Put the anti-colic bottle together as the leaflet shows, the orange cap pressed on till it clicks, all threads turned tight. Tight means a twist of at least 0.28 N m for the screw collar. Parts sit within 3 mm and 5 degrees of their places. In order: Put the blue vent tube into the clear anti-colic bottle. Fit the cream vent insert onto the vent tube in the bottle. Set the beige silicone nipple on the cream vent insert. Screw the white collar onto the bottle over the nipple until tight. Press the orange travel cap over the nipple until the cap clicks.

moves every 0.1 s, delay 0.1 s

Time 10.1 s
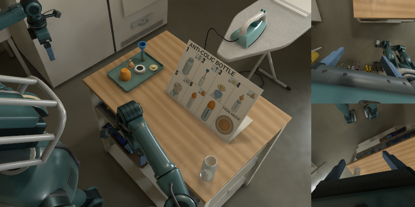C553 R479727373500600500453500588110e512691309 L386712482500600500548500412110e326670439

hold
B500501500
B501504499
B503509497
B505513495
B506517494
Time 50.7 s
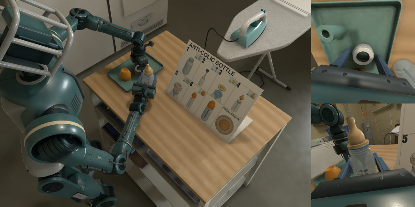C553 R492773503525500597597500475060e455766379 L477793530500600500547500412074e406717543

L500500500
L500499500500499500472
hold
L500500500500500500500
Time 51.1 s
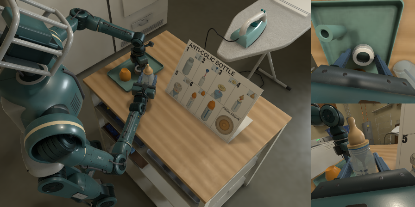C553 R492773503525500597597500475060e455766379 L477793530500600500548500412062e407717543

L500500500
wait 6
L500501500
hold
hold
L500483500e498490503
L501465498
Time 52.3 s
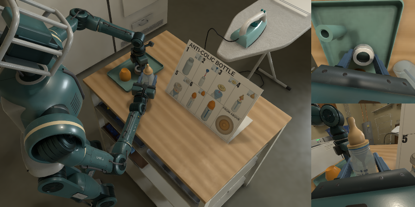C553 R492773503525500597597500475060e455766379 L477793530500600500548500412059e407717543

L504454493500502500500
L506455485500505500500
L508455479500507500500
L510455473499509500500
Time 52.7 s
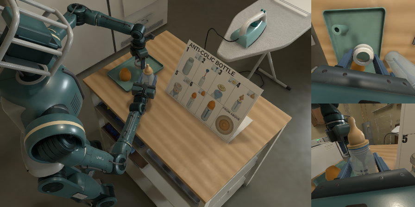C553 R492773503525500597597500475060e455766379 L479775526501600500543500410059e407709545

L511455471499510501500e517485496
L511455470500510501500e518484495
L511455471500509500500e521484493
L511455471500509500500e521483492
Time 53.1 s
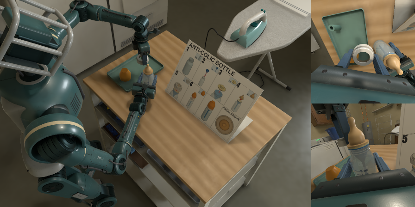C553 R492773503525500597597500475060e455766379 L482758516500600500532500405059e412705543

L511455471499510500500e522483491
L511456471499510500500e523481488
L510462474500509500500
L508472477500507500500
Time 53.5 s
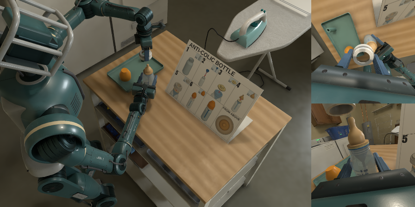C553 R492773503525500597597500475060e455767379 L486739504500600500518500402059e421697539

L505493485500505500500
L503513493
L501528498
L500532500
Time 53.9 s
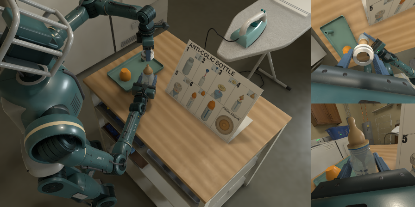C553 R492773503525500597597500475060e455767379 L489735497500600500511500401059e426695536

L499534500
L500534500
L500531500
L499527501
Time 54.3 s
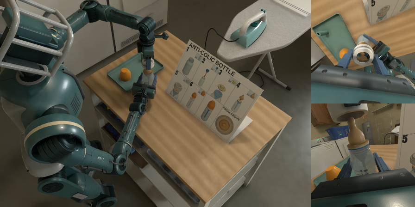C553 R492773503525500597597500475060e455767379 L489750497500600500511500401059e425703537

L499518501
L500510500
L501504500
hold
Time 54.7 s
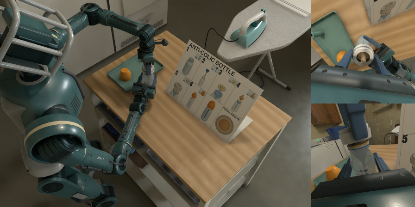C553 R492773503525500597597500475060e455767379 L489757497500600500511500401059e425706537

hold
hold
L499501500
L499503499
L500505499e500499500
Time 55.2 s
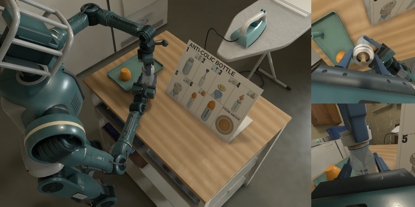C553 R492773503525500597597500475060e455767379 L489758497500600500511500401059e425706537

L500505500e500499500
L500505500
L499505500
L500505500
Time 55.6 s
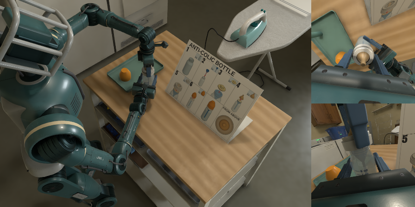C553 R492773503525500597597500475060e455767379 L488760497500600500511500401059e425706537

L500505500
L500504500
L500502499
hold
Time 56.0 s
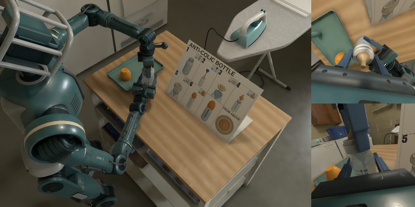C553 R492773503525500597597500475060e455767379 L489761497500600500511500401059e425707537

hold
L500502500499523500500
L500502500499545501500
L500502500499555501500e499497501
L500502499499556501500
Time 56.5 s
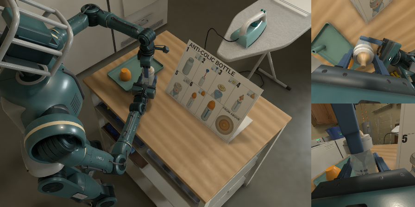C553 R492773503526501597597500474060e455767379 L489761497500600500471500404059e425707537

L500502499499557501500
L499502499499557501500
L499502499499557501500e500499500
L499502499499556501500
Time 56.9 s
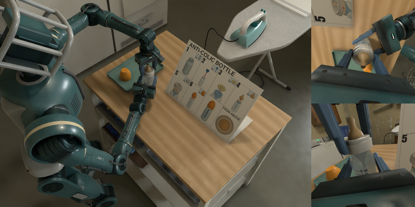C553 R492773503526500597597500474060e455767379 L489761497501600500407501464059e424706537

L499502499499556502500
L499502499500556502500e502498499
L499502499500557502500
L499502500500557502500
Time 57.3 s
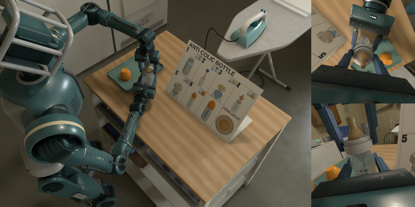C553 R492773502526500597597501474060e455767379 L489761497502600500409501542059e424705537

L499502500500556502500
L499502500500556502500e502498499
L499502500501556502500
L499502500501556502500
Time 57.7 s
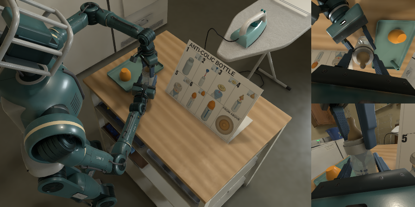C553 R492773502526500597597501474060e455766379 L489762497501600499458501591059e424705537

L499502500501556502500
L499502501501553501500e502497499
L499502501501537501500
L499502501501518501511
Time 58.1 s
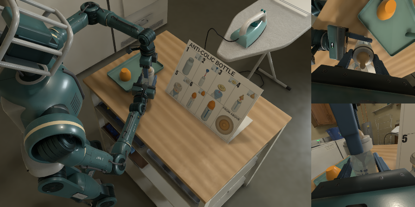C553 R491773503526500597597500474060e455766379 L489762497501600499532501595059e424704537

L499502501501506501500
L500500500
hold
L500499500501496500500
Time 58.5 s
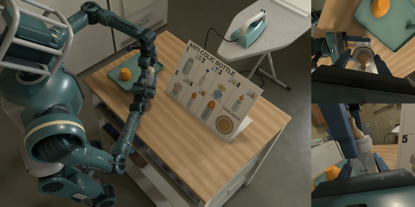C553 R492773503525500597597500475060e455766379 L488762497500600500541500591070e425704537

L500500500500478500500
L500500500500459499500
L500500500501448499500e500501500
L500500500501446500500
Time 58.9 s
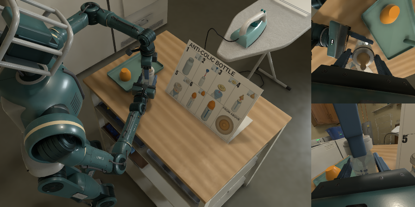C553 R492773503525500597597500475060e455766379 L488762497500600500493500600070e425704537

L501500500500446500500
L500500500500446499500e500500500
L500500500500446500500
L500500500500446500500
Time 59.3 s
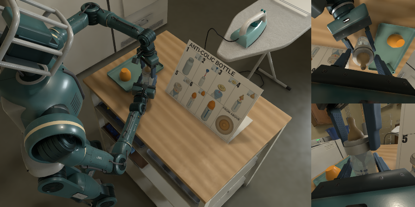C553 R492773503525500597597500475060e455766379 L489762497500600500431500573070e425705537

L500500500501446500500e500500500
L500500500501446500500
L500500499500446500500
L500500500500446500500
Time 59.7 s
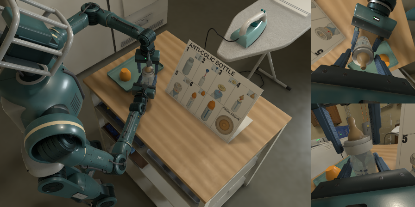C553 R492773503525500597597500475060e455766379 L489762497500600500400500493070e425706537

L500500500501446500500e500500500
L500500500501446500500
L500500500501446499500
L499500500500446499500
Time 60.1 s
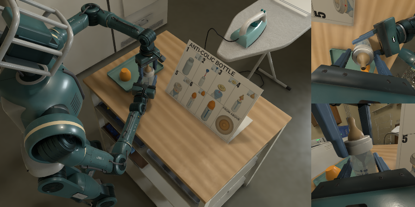C553 R492773503525500597597500475060e455766379 L489762497500600500427500432070e425706537

L499500500500446500500e500500500
L500500500500446500500
L501500500501446500500
L500500500501446500500
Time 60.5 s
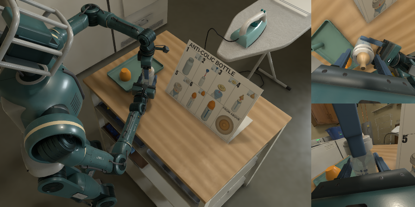C553 R492773503525500597597500475060e455766379 L489762497500600500496500400070e425706537

L500500500500446499500e500501500
L500500500500446499500
L500500500500446500500
L500500500501446500500
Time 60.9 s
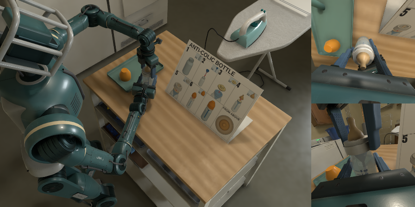C553 R492773503525500597597500475060e455767379 L489762497500600500568500426070e424707537

L500500500501446500500e500500500
L500500499500446499500
L500500500500446499500
L499500500500446500500
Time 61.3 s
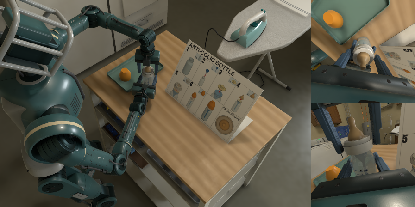C553 R492773503525500597597500475060e455767379 L489762497500600500600500495070e425708536

L500500500501446500500e500500500
L500500499501449500500
L500500500500467500500
hold
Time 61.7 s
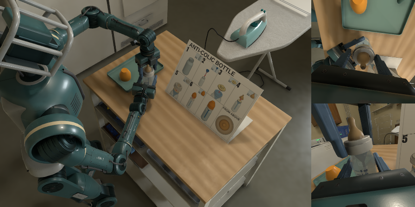C553 R492773503525500597597500475060e455767379 L489762497500600500577500564070e425709536

hold
L500500500500500500476
hold
hold
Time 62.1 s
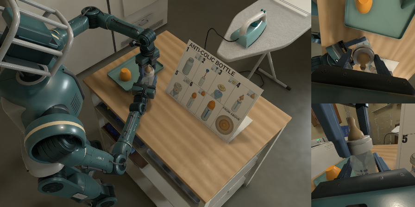C553 R492773503525500597597500475060e455767379 L489762497500600500574500567061e424710536

L500500499
hold
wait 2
L500500499500524500500
L500500499500547500500
